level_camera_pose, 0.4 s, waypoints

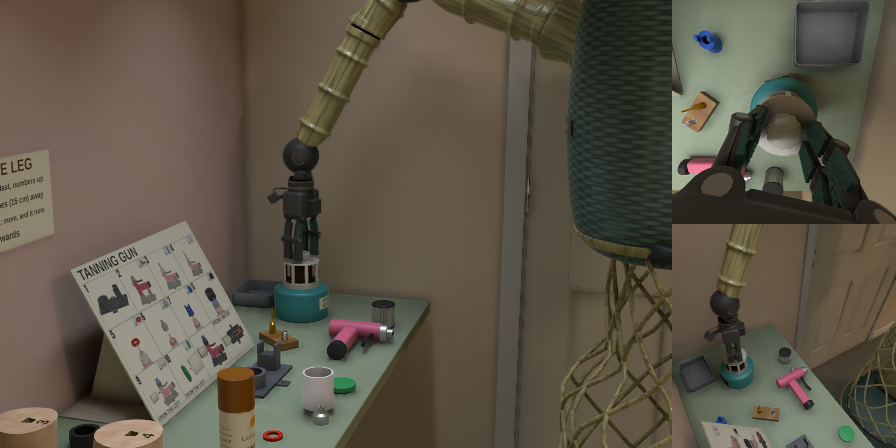R -86 491 2039, -1 100 0, 54 0 84, 54. Camera 658, 0 21 98, 100 0 0
R479623760499600500554500584054

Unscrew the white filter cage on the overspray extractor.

R479623760500600500600500510054
